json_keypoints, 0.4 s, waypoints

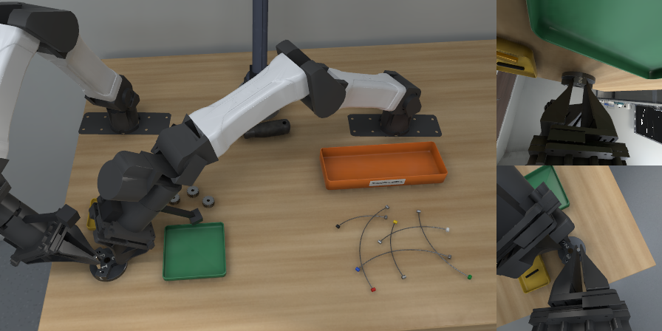R 440 -271 62, 11 57 -82, 99 -16 2, 5. L 409 -239 21, 25 -65 -71, 93 36 0, 20. Camera 854 -5 777, -65 -2 -76, -2 100 -1
{"right": {"points": [427.3, -339.5, 159.4, 427.9, -269.2, 61.4, 452.6, -273.2, 61.8]}, "left": {"points": [378.8, -160.9, 106.7, 427.5, -232.3, 21.1, 390.4, -246.6, 21.1]}}

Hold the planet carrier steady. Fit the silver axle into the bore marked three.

{"right": {"points": [399.9, -350.5, 158.6, 400.7, -280.1, 60.7, 423.1, -283.8, 60.9]}, "left": {"points": [379.2, -161.2, 107.2, 422.7, -234.1, 21.0, 395.0, -244.7, 21.2]}}
